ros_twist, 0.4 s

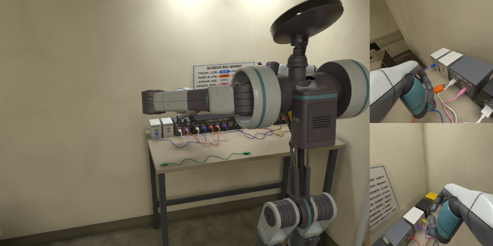R 725 -270 327, 56 8 -82, 27 -96 9, 4, tips 24 41 133, 26 76 135, 9 54 93. L 762 281 109, 25 -7 -97, -27 -96 0, 0, tips 24 -46 133, 28 -66 135, 9 -56 79. Base. Camera -958 671 817, 91 -21 -36, -23 -97 -2

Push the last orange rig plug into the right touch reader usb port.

right_twist: {linear: {x: 0.000, y: 0.000, z: 0.000}, angular: {x: 0.00, y: 0.00, z: 0.00}}
right_gripper: {position: 0.004}
right_thumb: {thumb_x: 0.000, thumb_y: 0.000, thumb_z: 0.000}
right_index: {index_x: 0.000, index_y: 0.000, index_z: 0.000}
right_middle: {middle_x: 0.000, middle_y: 0.000, middle_z: 0.000}
left_twist: {linear: {x: 0.053, y: 0.178, z: -0.065}, angular: {x: 0.00, y: 0.00, z: 0.50}}
left_gripper: {position: 0.000}
left_thumb: {thumb_x: 0.000, thumb_y: 0.000, thumb_z: 0.000}
left_index: {index_x: 0.000, index_y: 0.000, index_z: 0.000}
left_middle: {middle_x: 0.000, middle_y: 0.000, middle_z: 0.000}
cmd_vel: {linear: {x: 0.000, y: 0.000}, angular: {z: 0.000}}
